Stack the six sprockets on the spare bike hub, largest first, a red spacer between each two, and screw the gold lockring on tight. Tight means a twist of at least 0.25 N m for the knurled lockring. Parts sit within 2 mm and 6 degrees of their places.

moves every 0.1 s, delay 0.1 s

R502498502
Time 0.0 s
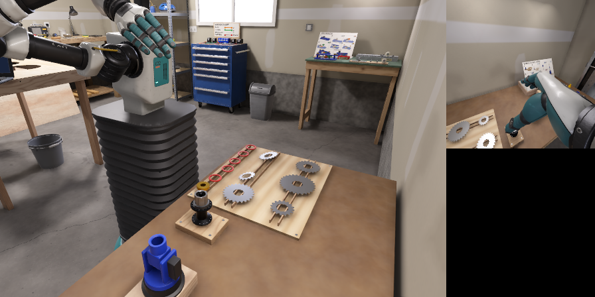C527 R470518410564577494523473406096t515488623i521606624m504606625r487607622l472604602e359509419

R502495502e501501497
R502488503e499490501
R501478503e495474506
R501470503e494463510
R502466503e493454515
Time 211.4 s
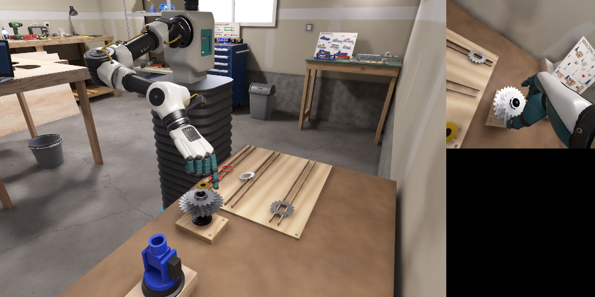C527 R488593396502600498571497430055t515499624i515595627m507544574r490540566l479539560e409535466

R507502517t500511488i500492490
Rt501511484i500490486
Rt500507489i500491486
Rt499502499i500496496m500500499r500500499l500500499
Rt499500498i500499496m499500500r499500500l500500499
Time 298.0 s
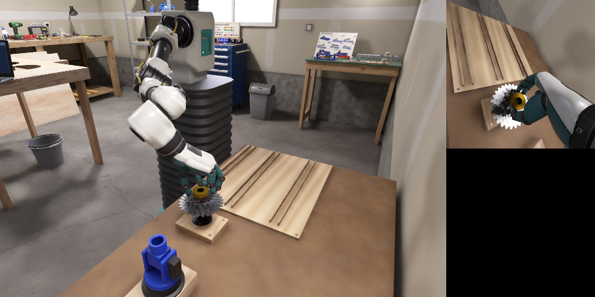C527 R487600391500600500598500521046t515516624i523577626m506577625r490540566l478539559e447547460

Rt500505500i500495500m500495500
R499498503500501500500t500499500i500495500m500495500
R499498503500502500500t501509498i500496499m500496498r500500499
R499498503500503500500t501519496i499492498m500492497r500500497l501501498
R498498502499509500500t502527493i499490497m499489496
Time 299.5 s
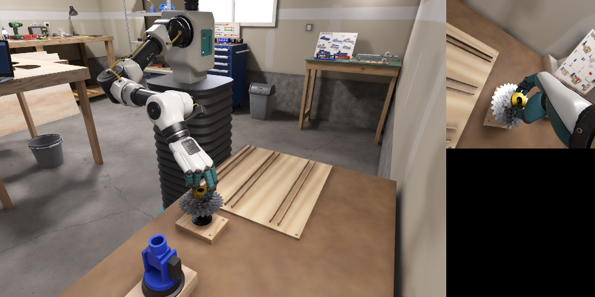C527 R487600391501600500567500426033t514523624i525571625m505572625r491541557l479541552e416550469

R499498502500545501500
R499498502500547501500
R499498502500547501500i497486497m500485495r500502499
R499498502500547501500
R499498502501547501500
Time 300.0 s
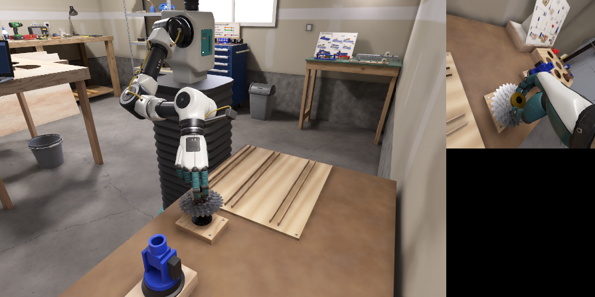C527 R487600391501600500500500400033t515523624i524571625m506572625r490542556l478542551e429566474

R499498502501547501500
R499498503501547501500
R499498503501547501500
R499498503501547501500
R499498503501545501500
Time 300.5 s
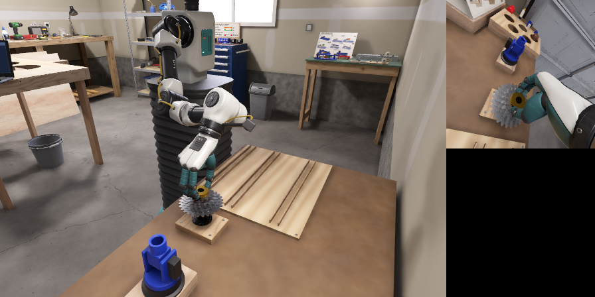C527 R487600391501600499431500428033t516523624i524571625m506571625r490543556l478542551e457570476

R499498504501543501500
R500498504501535501500
R500498504501520501500t501525493m500488496
hold
R500497504501501500500
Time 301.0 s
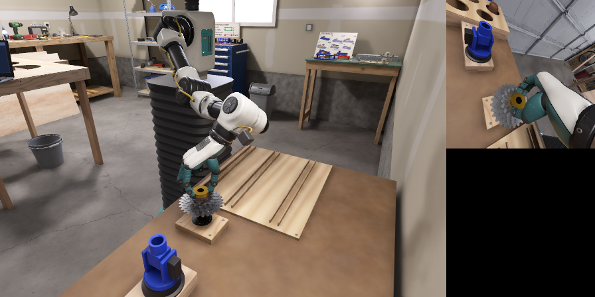C527 R487600391500600499404500474033t516522624i524570625m506571625r490543556l478542551e477558472

hold
R499498502500500500500
hold
hold
Rt500525493
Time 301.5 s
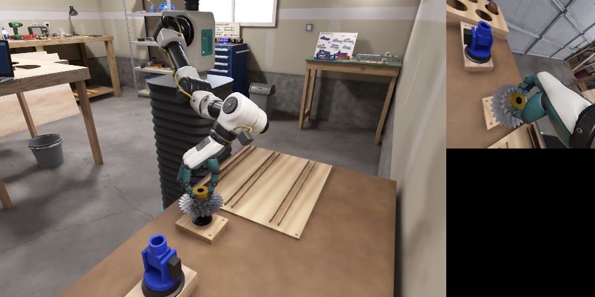C527 R487600391500600499403500474033t516522624i524570625m506571625r490543556l478542551e477557472

R499498502500500500500
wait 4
R500498503501500500500t500513497i499494498m500494498
R500498504501499500500t500501500i500499500m500499500
R500498504501498500500t500498500i500502500m500502500
R500498504501495500500t500496500i500504500m500504500
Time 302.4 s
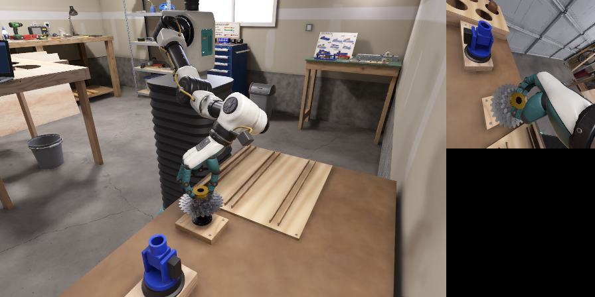C527 R487600391500600499404500473036t516521624i524571625m506572625r490543556l478542551e477557472

R500498503501484500500t499495500i500506500m500506500r500499502l500499501
R499498503500471499500i499506500m500506500r500497503l501498505
R499499502499461499500t499498500i500504500m501503500r500499505l500499504
R498498501499453499500i500501500r500499503l501498504
R499498501500447500500r500501505l500499505
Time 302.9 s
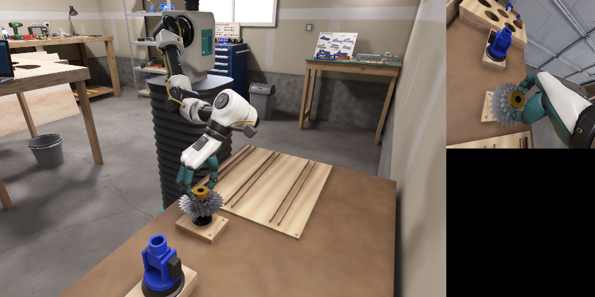C527 R487600391500600500422500438047t515516624i523578626m506578625r490541560l478540555e467566475

R500498501500443500500i500499500r500499505
R501498501500443500500r500499505
R500498501500442499500r500500502
R500498502500443499500m500499500r500500501
R500498502500445499500
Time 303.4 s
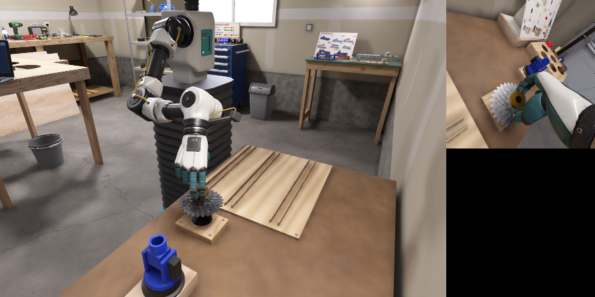C527 R486600391499600500505500400047t515516624i524578626m506578625r490540565l478539559e434568475

R501498501500447498500
R501498500500453498500i500499500
R500498500500459498500m500500501
R500498500501463499500
R500498500501463500500m500501501
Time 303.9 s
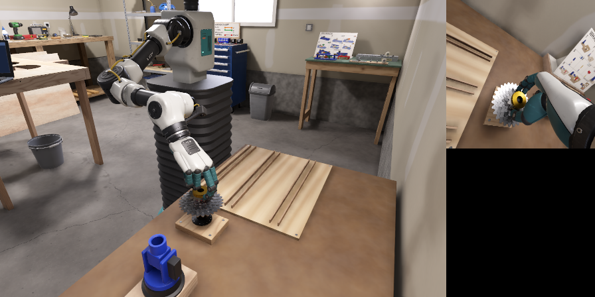C527 R487600392500600500575500434046t515516624i524577626m506577625r490540566l478539559e416550469

R500498500500462500500
R500498501500462499500
R500498502500464499500
R501498502500467500500
R501498502499470500500
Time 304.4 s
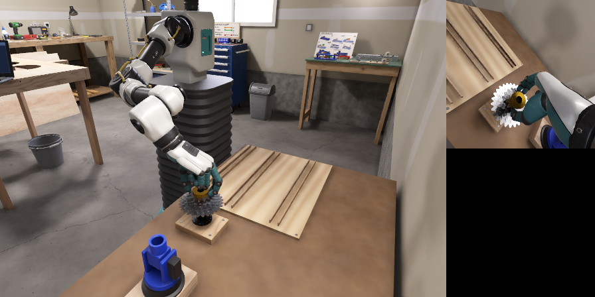C527 R486600391501600500599500488046t515516624i524577626m506577626r490540566l478539559e427550465

R501498502499472500500m500501500
R500498503500480500500
R501498504500489501500
R499498503500497501500m500500499
hold
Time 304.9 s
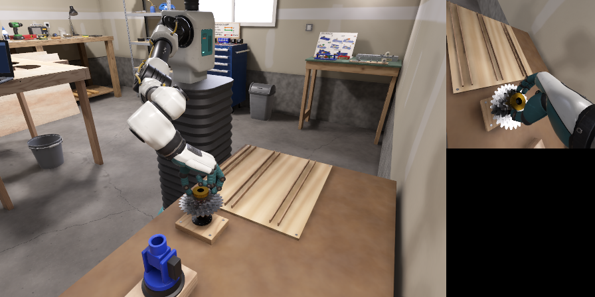C527 R487600391500600500598499522047t515516624i524577626m506578626r490540566l478539559e446547460

Rm500499500
hold
Rt500505500i500495500m500491500
Rm500495500
Rt500505500i500494500m500495500
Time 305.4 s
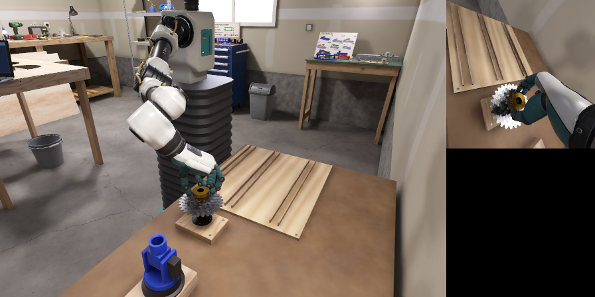C527 R487600391500600500598500521039t515519624i524574626m506572625r490540566l478539559e447547460

R499498503500501500500t500499500i500498500m500499500
R499498503500502500500t500508499i500497499m500496499r500500499
R499498503500503500500t501518496i499493498m500491497r500500497l501501498
R499498502499507500500t502527493i499489497m500487496
R499498502499517500500t503525493r500500497l501501497
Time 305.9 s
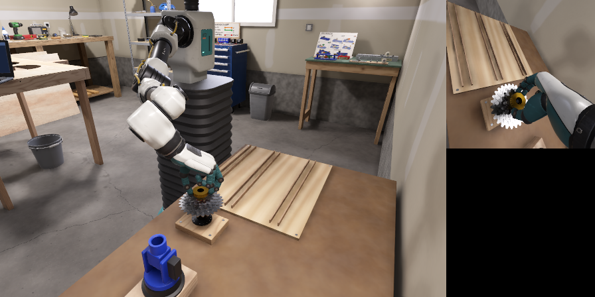C527 R487600391500600501598500519036t514520624i524571625m506571625r490540564l479539558e445548460

R499498502500526500500t503527493i499488498m499486496r500500497
R499498502500533500500t504526493l500500498
R499498502500536500500t506526493r500500497l500500498
R499498502500539500500l500500498
R499499502500540499500t508525493i497489497r500501497l500501498
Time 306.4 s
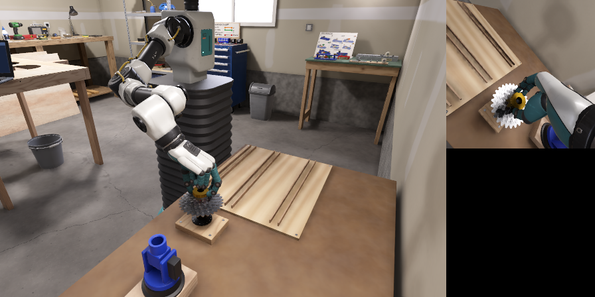C527 R487600391499600500596501472033t513522624i525570625m506571625r490540560l479540555e426550465

R499499502500539499500t505519495i498490497m500488496l500501498
R499499503500540500500r500501498l500501498
R500499502500541500500t503520495i498488497m500487496r499501498l500501498
R500499503500543500500t504523494i498487497m500485495
R499498502500545500500i498486497r499501499
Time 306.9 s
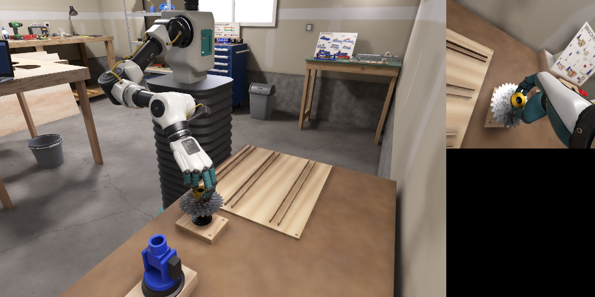C527 R487600391501600500559500419034t515523624i524571625m506571625r490542557l478542552e416551469

R499498502500546501500r500501499
R499499502501548501500t503523493
R500498502501547501500
R500498503500547501500t501523493r500501500
R500499503500547501500
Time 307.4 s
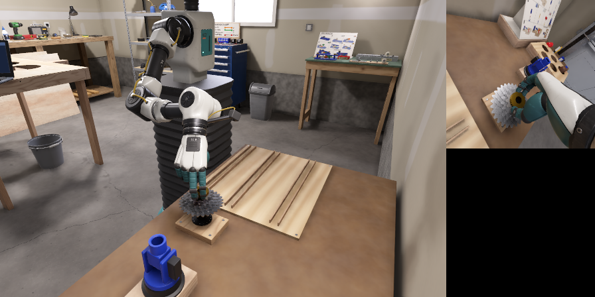C527 R487600391501600500488500401033t517523624i524571626m506571625r490543556l478542551e433568475

R499498503501547501500
R499498503501547501500
R500498503501547501500
R500498503501546501500
R500498503501544500500t501523494i498487497m500487496
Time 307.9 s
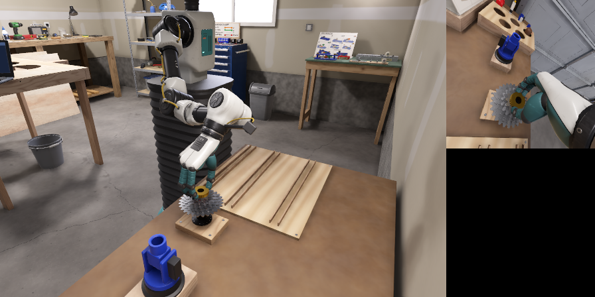C527 R487600391501600499422500437033t516522624i524571626m506570625r490543556l478542551e461569476

R500498504501537500500
R500498504501523500500t501522494i498489497m500488496
Rt501521494
Rm500489496
hold
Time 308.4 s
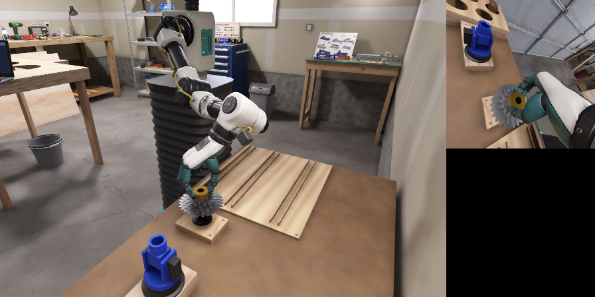C527 R487600391501600499404500474034t516522624i524570625m506570625r490543556l478542551e477558472

R499498502500500500500t501524494i498488497m500488496
hold
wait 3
R500498503t500512498i499494499m500494498
R501498504t500501500i500500501m500499500
R501498504501499500500t500498500i500502500m500502500
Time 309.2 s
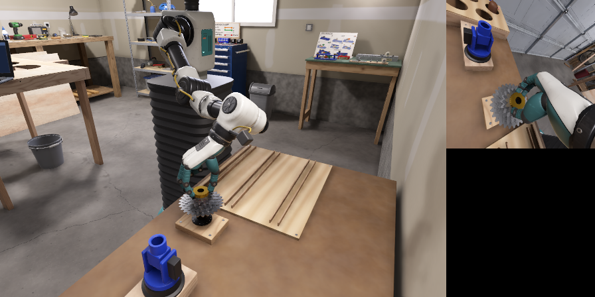C527 R487600391501600499404500474034t516521625i524570625m506570625r490543556l478542551e477557472

R500499504501495500500t500496500i500504500m500504500
R500499503500483500500t499494499i499506499m500506499r500499502l500499501
R500499502500470500500t499496500i499506500m500506500r500500504l500500503
R499499502500461500500t499498500i499505500m500505500r500499505l500499504
R499498501500453500500t500501500r500497505
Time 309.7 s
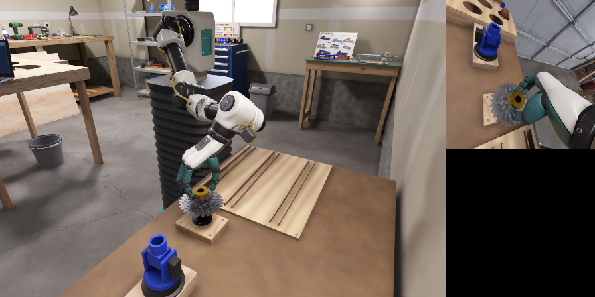C527 R487600391500600500414500449047t515515624i524578625m506577625r490543559l478541553e467566475

R499498501500447499500t500501500i500499500r500497504l501498505
R500498501500444499500r500498503l501498503
R500498501499443499500m500500501r500500502l501499503
R500498501499442499500r500500502l500500502
R500498501500442499500
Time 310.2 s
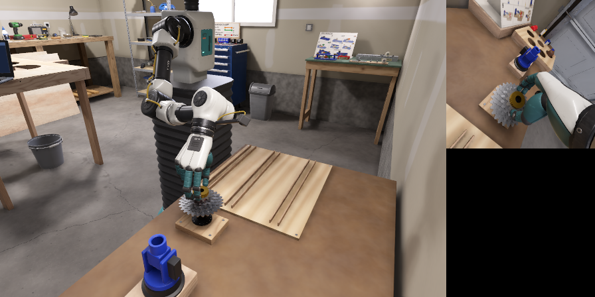C527 R487600391500600500475500403047t515516624i524578626m506579625r490540564l479539558e442571476

R500499502501444499500m501500500r500500502l500500501
R501498502500446499500
R501498501500452499500
R501498500500458499500
R500498499501462499500m500500501
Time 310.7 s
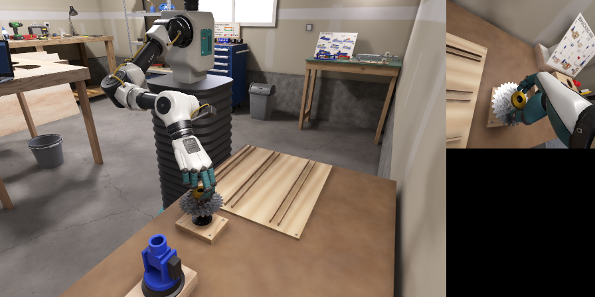C527 R487600392499600500567500425047t515516624i524578626m507578625r490540566l478539560e416550469

R500498500501463499500
R500498500500462499500
R500499501500462499500
R500499502500464500500
R501499502500467500500
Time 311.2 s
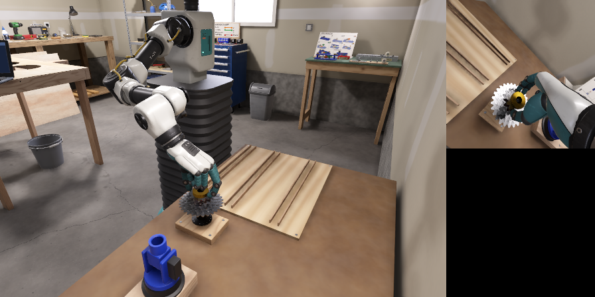C527 R486600391500600500596500472046t515516624i524578626m507577626r490540566l478539560e423550465

R501499502500470500500m500501500
R500498502500472500500
R501498503500480500500
R501498504500490501500
R499498503499497501500
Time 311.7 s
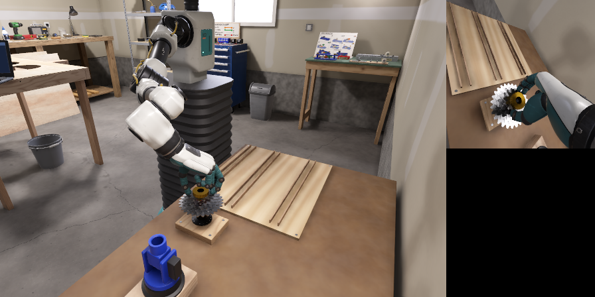C527 R487600391501600501598499519046t515516624i524578626m506577626r490540566l478539560e445548460

hold
hold
Rt500505500i500495500m500494500
R499497502500501500500
Ri500494500m500498500
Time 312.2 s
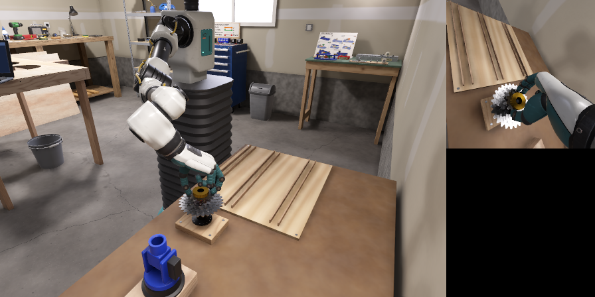C527 R487600391500600500598500522045t515517624i524577626m506577626r490540566l478539560e447547460

R498498502500501500500t500499500i500494500m500500499
R498498503500502500500t500509499i500496499m500493498r500501499l500500499
R498498502500505500500t500512498i499494499m500492498r500500497l501500497
R498498502499514501500t500507499i499497499m500495499
R498498502499524501500t501508499i499495499m500496499r500500497
